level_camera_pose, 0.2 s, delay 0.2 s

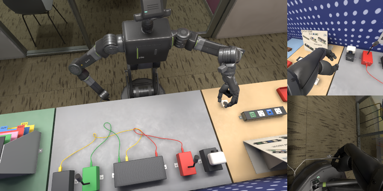R -315 1382 637, 41 91 6, -79 32 53, 0, tips 16 41 124, 20 49 118, 5 36 72, -10 36 101, -19 34 60. L 399 715 331, -29 90 -32, -74 0 67, 23, tips 17 -47 122, 21 -85 126, 3 -85 125, -9 -33 67, -19 -34 60. Base. Camera 1851, 2 90 44, 100 -2 0
R421846409541591506421532553000t500500500i500500500m500500500r500500500l500500500 L600679333471590468426500567023t500500500i500500500m500500500r500500500l500500500 B500500500

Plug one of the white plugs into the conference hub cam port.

R433840413552585513421541545000t502512496i500489493m500499500l500501500 Li500500501m500499500r500501500
